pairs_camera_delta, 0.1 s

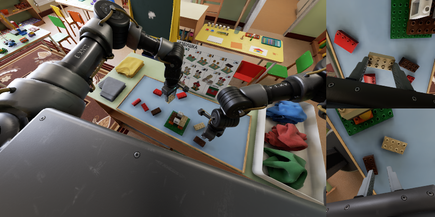R 230 138 588, 1 49 87, 62 -68 38, 31. L 46 -73 690, 0 49 87, -71 61 -34, 57. Base. Camera 669, 0 -49 -87

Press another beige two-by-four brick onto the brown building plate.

R: position x=+0 y=+0 z=+0 | L: position x=+5 y=+25 z=-48 rotation rx=-0.6 ry=-2.7 rz=-4.8 grip=-10 | base forward=+0 left=+0 turn_left=+0.0
